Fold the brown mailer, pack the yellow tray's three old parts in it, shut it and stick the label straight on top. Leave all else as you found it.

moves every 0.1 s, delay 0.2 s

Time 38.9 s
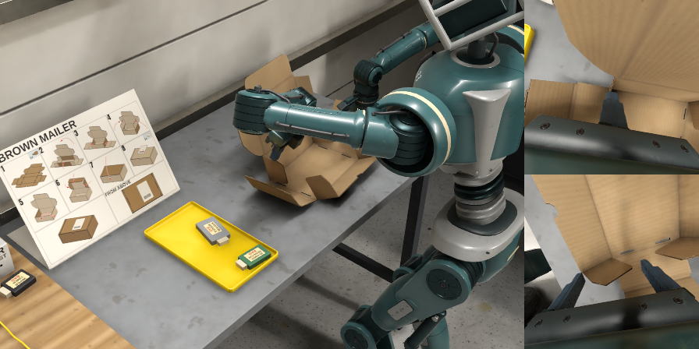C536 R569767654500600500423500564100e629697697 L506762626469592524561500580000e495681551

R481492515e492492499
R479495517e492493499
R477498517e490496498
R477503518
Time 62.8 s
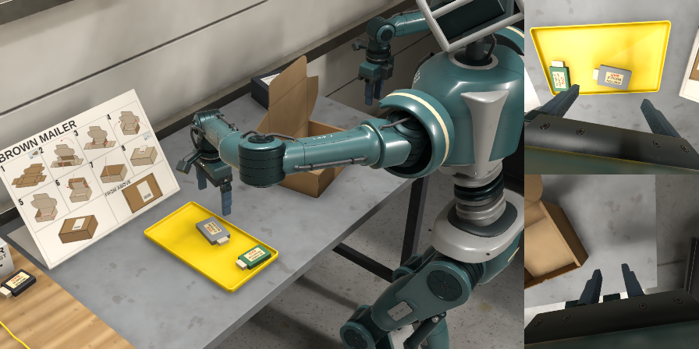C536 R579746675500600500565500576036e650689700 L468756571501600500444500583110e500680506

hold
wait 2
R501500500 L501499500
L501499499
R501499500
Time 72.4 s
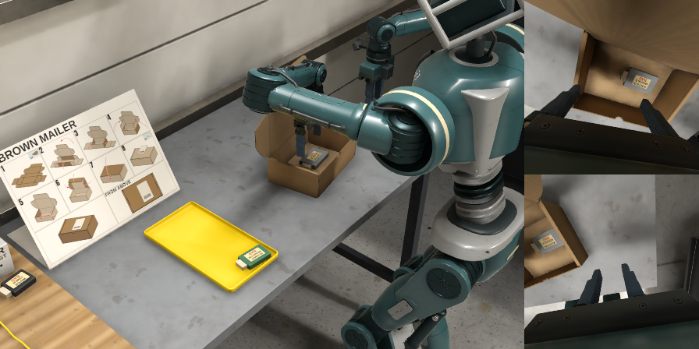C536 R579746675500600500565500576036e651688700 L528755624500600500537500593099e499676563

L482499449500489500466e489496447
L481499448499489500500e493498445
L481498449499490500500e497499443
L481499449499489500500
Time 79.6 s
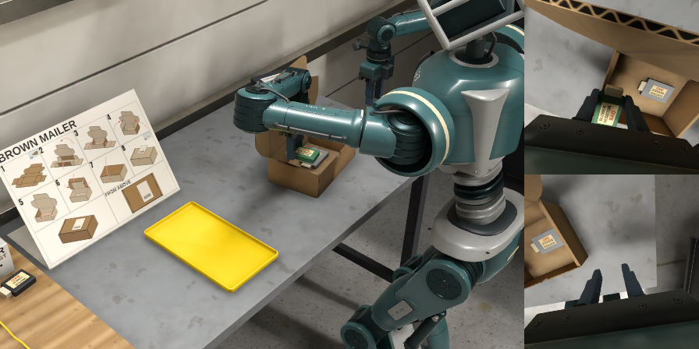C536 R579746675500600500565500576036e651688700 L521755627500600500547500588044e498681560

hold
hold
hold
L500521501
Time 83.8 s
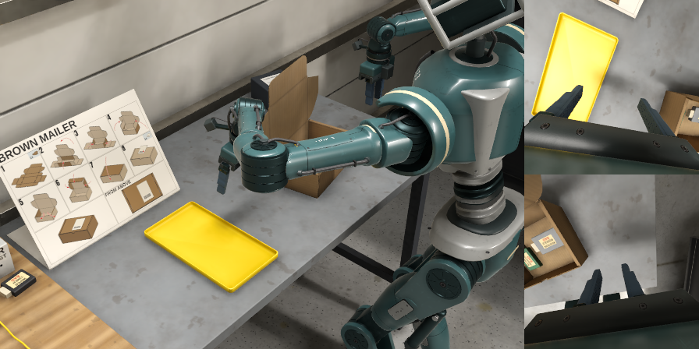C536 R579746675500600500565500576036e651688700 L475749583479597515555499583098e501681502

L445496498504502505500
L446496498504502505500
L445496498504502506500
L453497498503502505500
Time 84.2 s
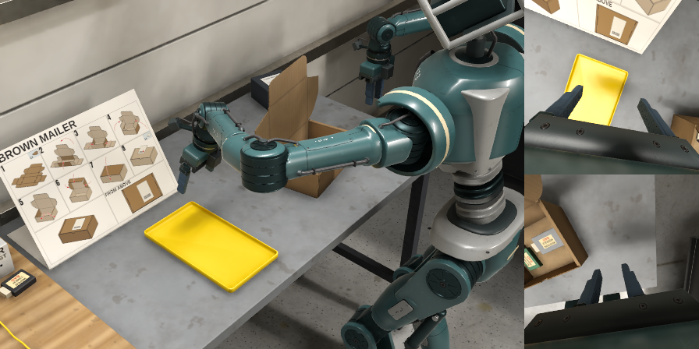C536 R579746675500600500565500576036e651688700 L452747581472594520558499582098e500682504

L465497499502501504500
L479498500
L491499500501500501500e498497505
hold
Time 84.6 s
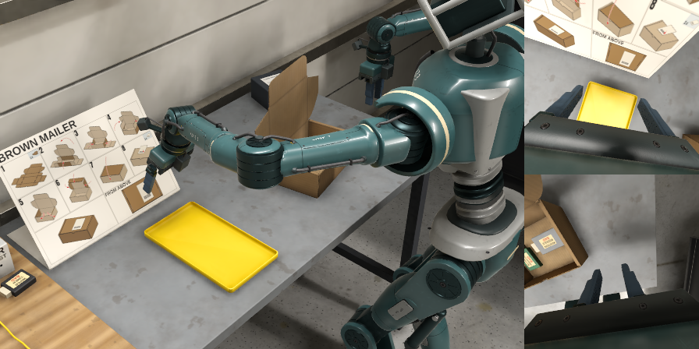C536 R579746675500600500565500576036e651688700 L436746580468592524559500580098e499682508

hold
hold
hold
hold
hold
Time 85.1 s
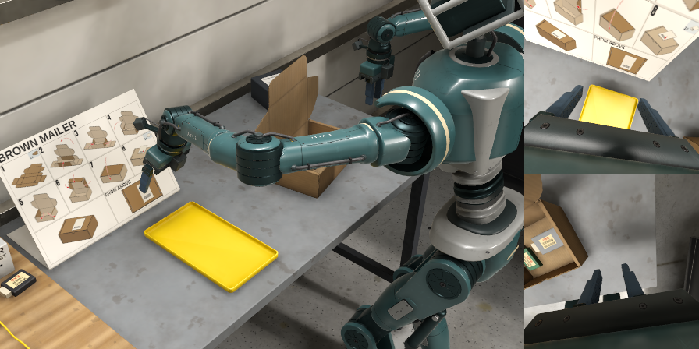C536 R579746675500600500565500576036e651688700 L436746580467591524559500580098e499682508

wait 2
B500503500
B499506500
L500501500 B499510499
B499513499
B500516499
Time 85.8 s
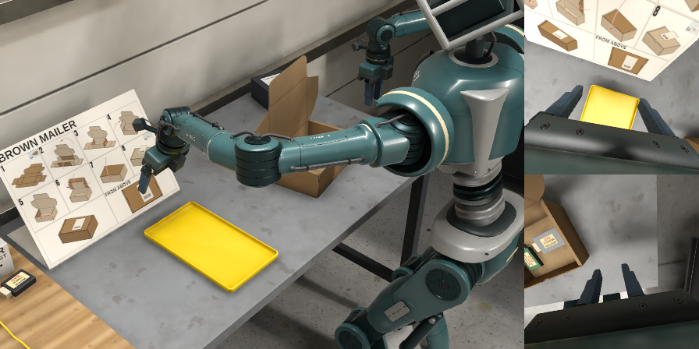C536 R578746673500600500565500576036e650688698 L434746578467591524559500580098e497682506

B499519499
B499522499
B499525499
B499527499
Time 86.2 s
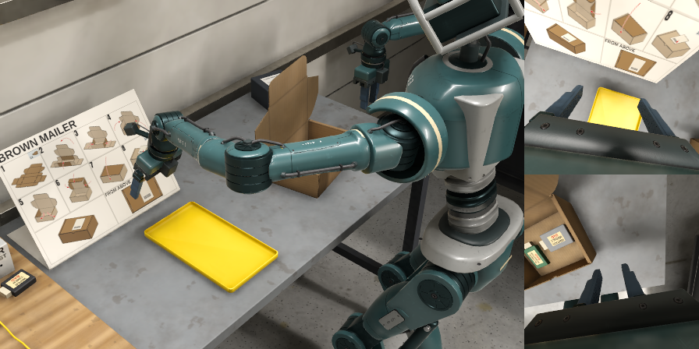C536 R573746667500600500566500575036e645688691 L430746573468591524560500580098e492682500

B499529499
B498531499
B498533498
B498535498
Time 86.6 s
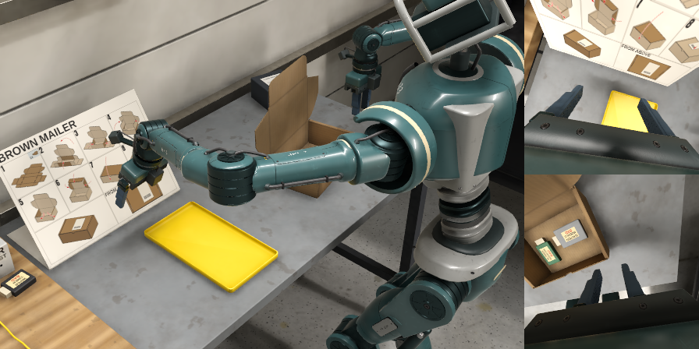C536 R566746657500600500566500575036e638688682 L422746563468591525560500580098e484682491

B499537498
B498538499
B498539499
B498539498
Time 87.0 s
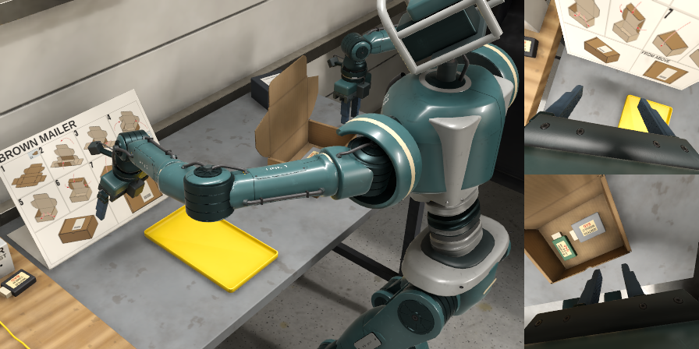C536 R556746645500600500566500575036e629688669 L412746552468591525560500580098e474682479

B498540498
B498540498
B498540498
B499539498
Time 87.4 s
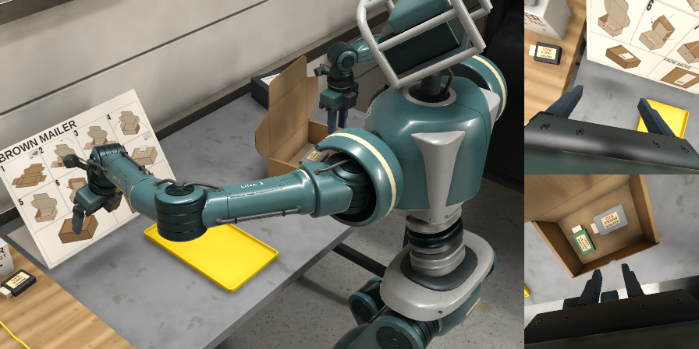C536 R546746632500600500567500575036e619688655 L401746540468591525561500579098e463682467

B499538498
B498537498
B498536499
B498534499
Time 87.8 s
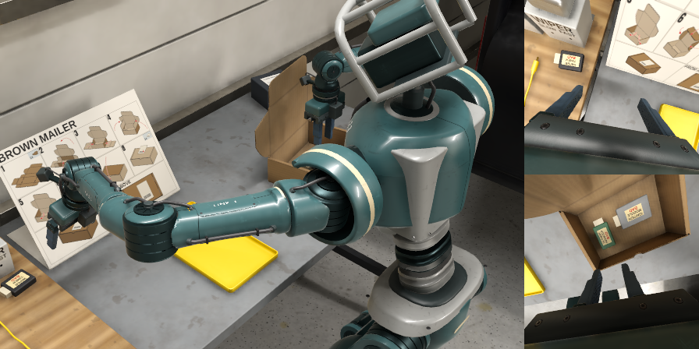C536 R535746618500600500567500574036e609688642 L390746527468591525561500579098e452682455

B499533499
B499531498
B499528498
B498525499
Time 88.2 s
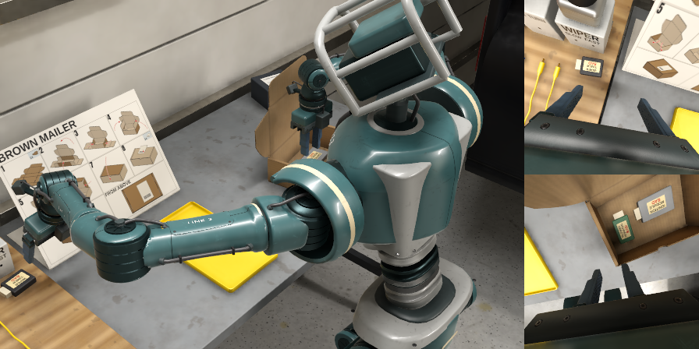C536 R528746608500600500567500574036e600688631 L382746518468591525562500579098e443682444

B499523499
B499521499
B499518499
B499515500
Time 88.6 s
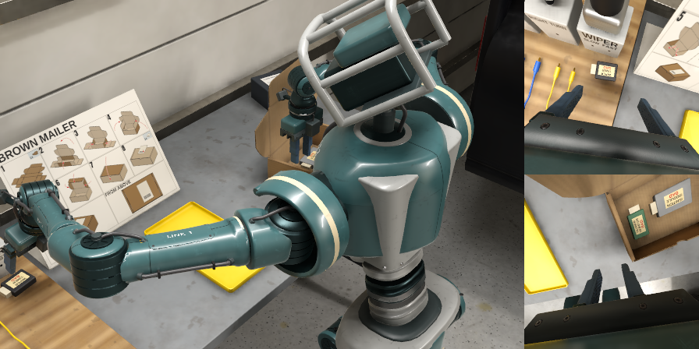C536 R521746600500600500568500574036e594688623 L375746510468591525562500579098e436682437

B500511500
B500508499
B500505499
hold
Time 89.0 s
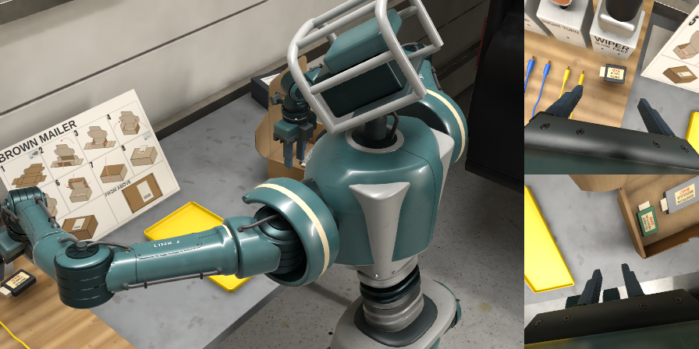C536 R518746597500600500568500574036e591688619 L372746507468591525562500578098e433682433

hold
hold
L496509504500499500494
L492519508500498500500
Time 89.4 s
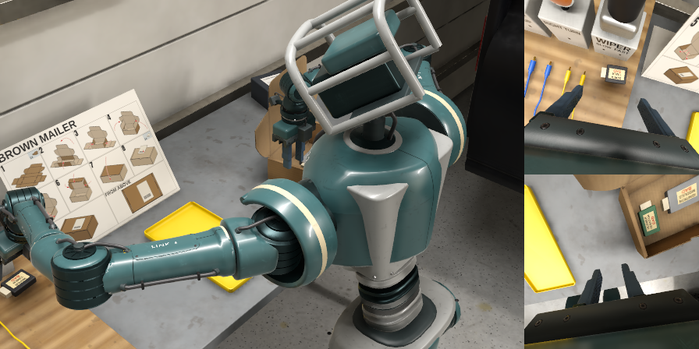C536 R518746596500600500568500573036e591688619 L372746507468591525562500578098e432682433

L488530513500497500500
L485535516500497500500
L484539516500497500500
L485538514
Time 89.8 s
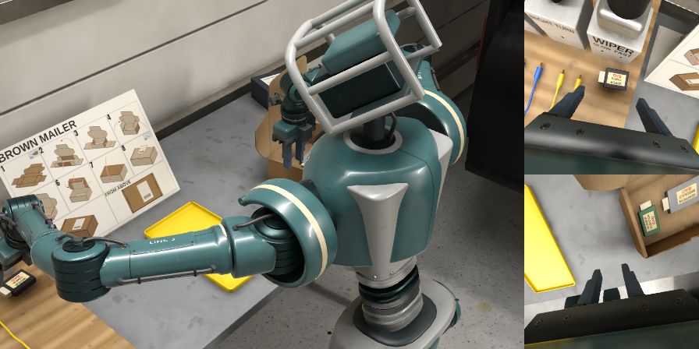C536 R518746596500600500568500573036e591688619 L367757511468591524559500581092e430686442

L490527509500499501500
L494514504
L497508502
L498507502
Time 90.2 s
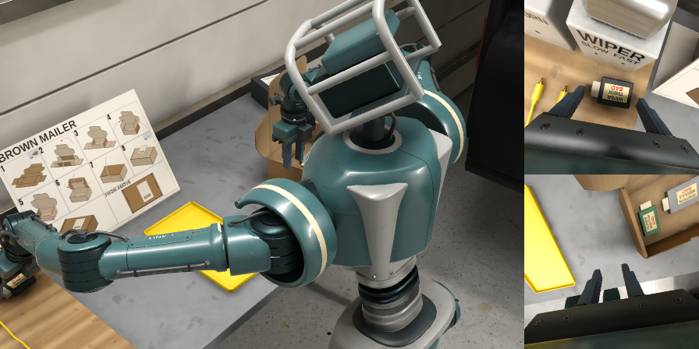C536 R518746596500600500568500573036e591688619 L362769515467591523558500582092e428692451

L498505501
hold
L500500500
L501500500500500500460
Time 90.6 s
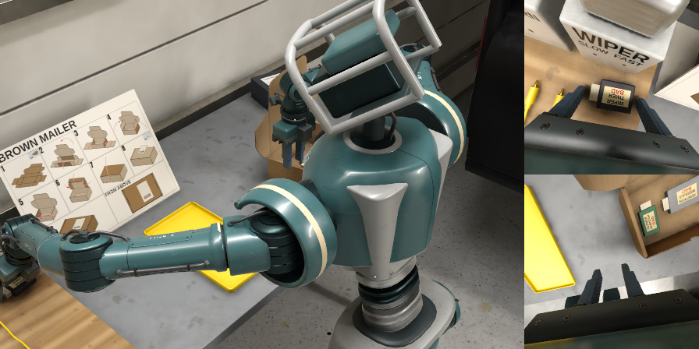C536 R518746596500600500568500573036e591688619 L362771516467591523558500582092e428694453

L500500500500500500460
L499500500500500500460
L500500500500500500460
L500500500500500500490e500496501
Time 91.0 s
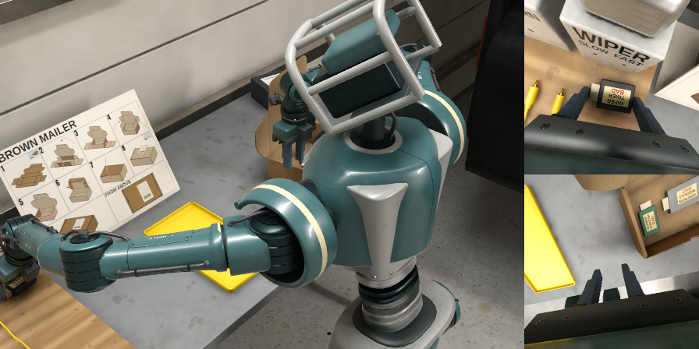C536 R518746596500600500568500573036e591688619 L362771516467591523558500582074e428694453

L500500500500500500490
L500500500500500500490
hold
hold
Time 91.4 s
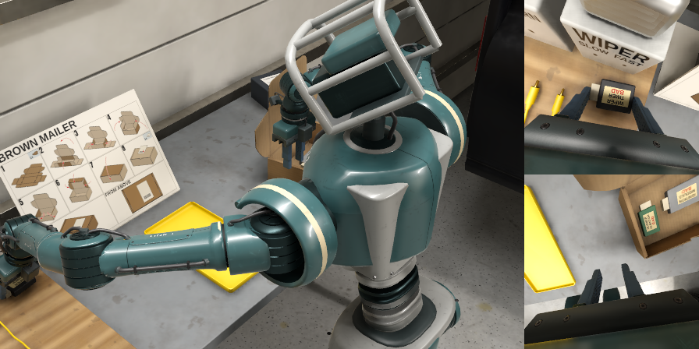C536 R518746596500600500568500573036e591688619 L362771516466591524558500582073e428693453

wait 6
L499500500
hold
hold
hold
L502488499
L506475498
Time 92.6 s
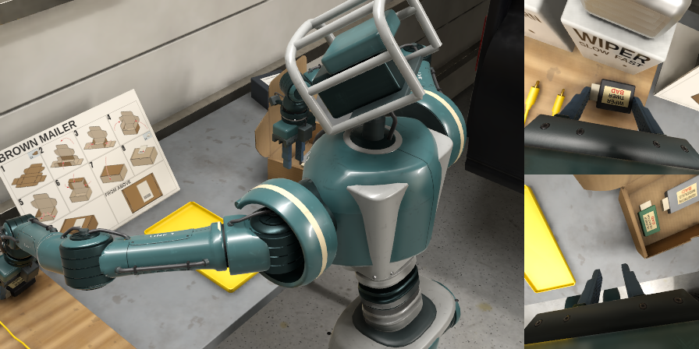C536 R518746596500600500568500573036e591688619 L361771516466591524558500582073e428693453

L515464499
L526463502
L537468507
L544476511e503484485
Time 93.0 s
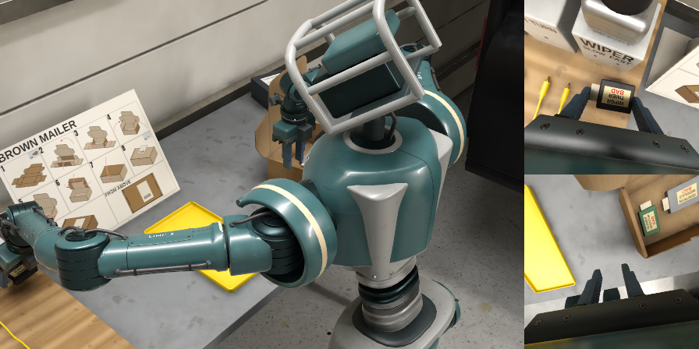C536 R518746596500600500568500573036e591688619 L368758516466591524558500582073e429686445

L548482513e502485492
L549486514e502489494
L550489513
L551492513
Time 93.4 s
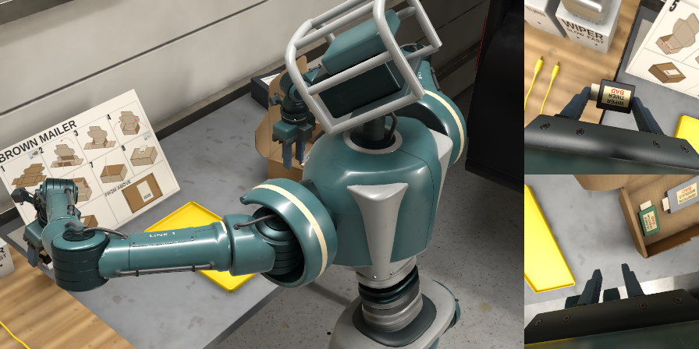C536 R518746596500600500568500573036e591688619 L390749522466591524557500582073e430680440

L551496512499499499500
L551498512
L551498511
L552499511e498494516
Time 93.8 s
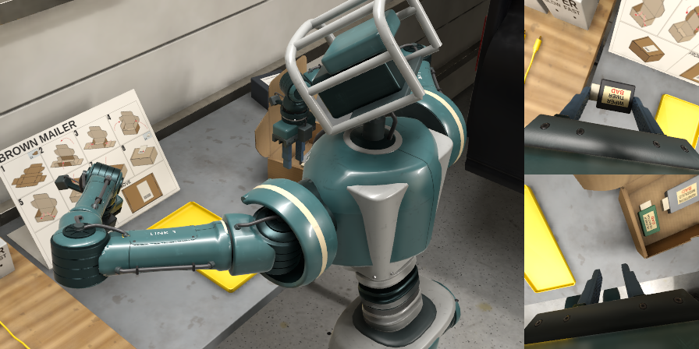C536 R518746596500600500568500573036e591688619 L409747527466591523557500582073e430679442

L552500511e498493522
L552500511500499500500
L552500511
L551499511
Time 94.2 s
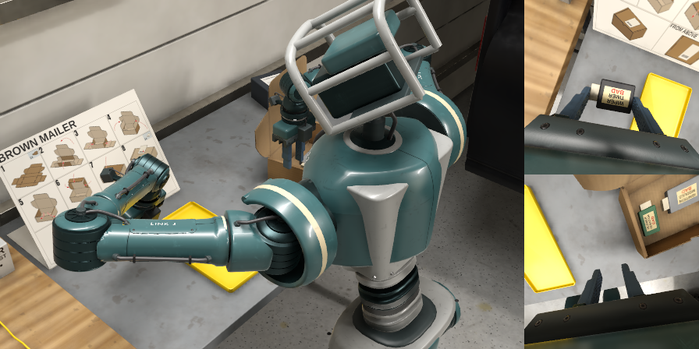C536 R518746596500600500568500573036e591688619 L431746532466591523556500583073e429676451

L551499511
L549499511e505496542
L540500509e506496537
L527500506
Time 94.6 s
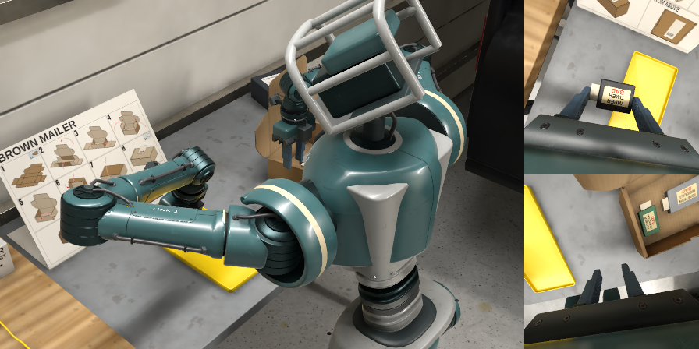C536 R518746596500600500568500573036e591688619 L453746537466591523556500583073e429676467

L514500502500499499500
hold
hold
hold
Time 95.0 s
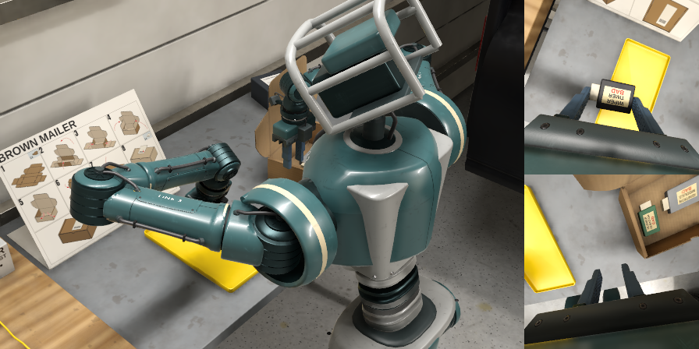C536 R518746596500600500568500573036e591688619 L460746539466591522555500584073e430675473

hold
B500497500
B500494500
L501500501 B500490501
B501487501
B501484501
